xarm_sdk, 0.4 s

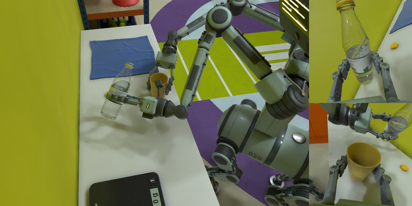R 524 276 52, -25 87 -42, 96 28 0, 65. L 594 454 120, 97 26 0, 19 -71 -68, 59. Camera 156 867 725, 37 -56 -74, -84 -55 0
right.set_servo_cartesian([523.9, 275.7, 51.9, 179.8, -65.1, 106.3])
right.set_gripper_position(479)
left.set_servo_cartesian([593.7, 454.4, 120.3, -90.4, -47.0, -74.6])
left.set_gripper_position(434)

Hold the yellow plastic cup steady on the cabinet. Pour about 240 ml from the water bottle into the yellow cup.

right.set_servo_cartesian([523.7, 275.6, 51.9, 179.9, -65.1, 106.2])
right.set_gripper_position(456)
left.set_servo_cartesian([574.7, 421.2, 110.1, -91.4, -32.6, -83.1])
left.set_gripper_position(376)
